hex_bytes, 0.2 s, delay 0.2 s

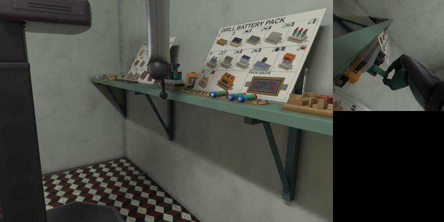R 34 0 1010, 68 -13 73, -73 -1 68, 5, tips 16 32 124, 16 60 125, 7 45 63, -10 43 56, -22 42 51. Base. Camera 907, 0 19 98, 100 0 0

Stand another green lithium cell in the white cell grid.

8167FF808800800800FFF800800800800800800800800800800800800800800800800800800
